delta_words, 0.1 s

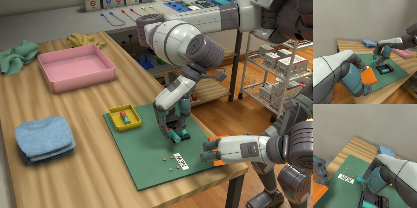R 44 600 766, 6 99 -11, -95 2 -32, 2, tips 21 42 153, 24 74 155, 9 55 80. L 172 593 678, -17 69 71, 98 1 22, 51, tips 22 -20 153, 29 -91 155, 7 -92 155. Base. Camera 667, -1 55 84, 100 1 0

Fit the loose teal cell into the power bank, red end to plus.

R right 4 down 3 away 37 tipnear 3 cw 1 tipright 2 close 2t502511497i502489497m500501499 L right 0 tipaway 0 close 15t505448482i500532490m500519494 B500500500
